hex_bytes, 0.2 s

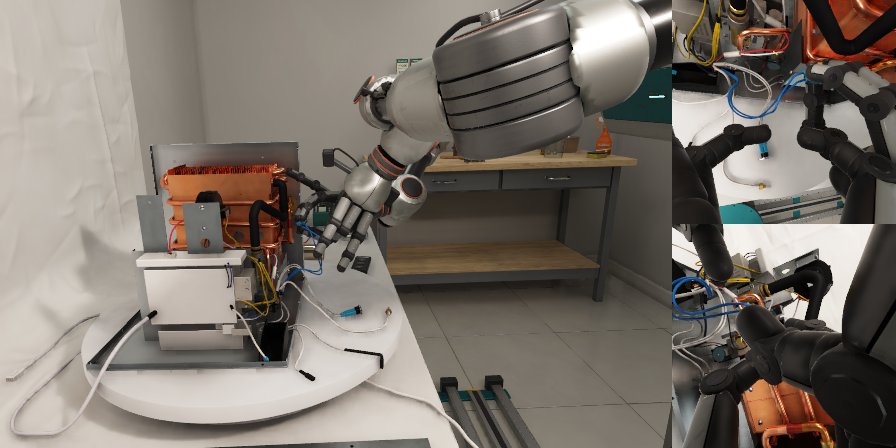R -67 211 809, -88 10 -46, -23 -95 23, 5, tips 0 -11 145, 23 9 146, 0 11 147, -23 100 131. L -16 216 767, -59 76 26, 5 -28 96, 21, tips 0 20 129, 23 -103 129, 0 -19 131, -23 -102 129. Base. Camera 475, -1 26 97, 100 3 0

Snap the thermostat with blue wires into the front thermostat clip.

800800800800800800FB48008008008008008008008008008008008008037D370B8137E27DED13800800800800800800800800800800800800800800800
